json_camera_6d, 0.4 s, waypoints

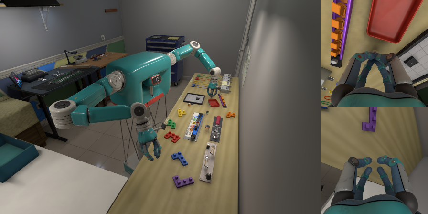R -31 216 759, 30 94 14, -41 26 -88, 22, tips 0 -18 123, 17 0 123, 0 17 123, -18 0 123. L 450 -103 1515, 1 86 52, -44 47 -76, 2, tips 0 8 122, 9 0 122, 0 -8 122, -9 0 122. Base. Camera 745, -2 -85 -52
{"right": {"position": [-0.031, 0.216, 0.759], "rotation": [0.862, -0.204, -0.463, -0.409, 0.259, -0.875], "gripper": 0.022, "thumb": [0.000, -0.018, 0.123], "index": [0.017, 0.000, 0.123], "middle": [0.000, 0.017, 0.123], "ring": [-0.018, 0.000, 0.123]}, "left": {"position": [0.450, -0.103, 1.515], "rotation": [0.898, 0.217, -0.384, -0.441, 0.471, -0.764], "gripper": 0.002, "thumb": [0.000, 0.008, 0.122], "index": [0.009, 0.000, 0.122], "middle": [0.000, -0.008, 0.122], "ring": [-0.009, 0.000, 0.122]}, "base": [0.000, 0.000, 0.000]}

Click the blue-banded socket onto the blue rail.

{"right": {"position": [-0.031, 0.216, 0.759], "rotation": [0.862, -0.205, -0.463, -0.409, 0.259, -0.875], "gripper": 0.022, "thumb": [0.000, -0.017, 0.123], "index": [0.017, 0.000, 0.123], "middle": [0.000, 0.017, 0.123], "ring": [-0.018, 0.000, 0.124]}, "left": {"position": [0.435, -0.132, 1.452], "rotation": [0.854, 0.167, -0.492, -0.503, 0.503, -0.702], "gripper": 0.000, "thumb": [0.000, -0.012, 0.108], "index": [-0.020, 0.000, 0.098], "middle": [0.000, 0.020, 0.099], "ring": [0.020, 0.000, 0.098]}, "base": [0.000, 0.000, 0.000]}
